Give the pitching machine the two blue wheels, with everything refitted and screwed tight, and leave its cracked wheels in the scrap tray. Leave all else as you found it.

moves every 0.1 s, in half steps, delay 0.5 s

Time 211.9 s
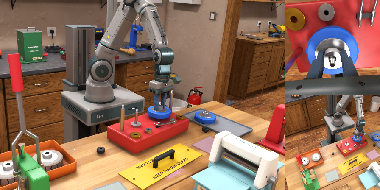C519 R529624561501600500430500428031e495509620

hold
hold
hold
R500500500500500500516
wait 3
R498488499
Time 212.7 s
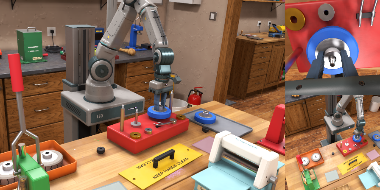C519 R529624561500600500430500428031e495509620

R498460501
R503430503500500500504
R512408508
R531412517e452484510
R559440533
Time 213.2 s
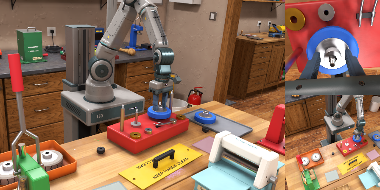C519 R529623561500600500430500428047e495509620

R583472546
R594504551
R594522551
R594530551e577538536
R594530551e573542535
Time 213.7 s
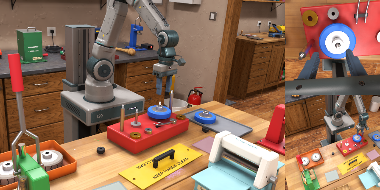C519 R535603565500600500430500428051e483505623

R594530551e569542529
R593530548e564544524
R591536548e563548521
R585548546e561550519
R570566540502500499500e558552514
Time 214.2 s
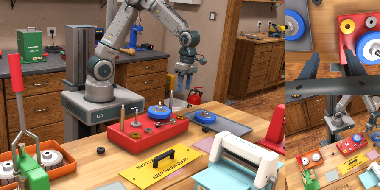C519 R561608579499600499430499429051e501513632

R552574529
R529570514
R511552505
R502526501
hold
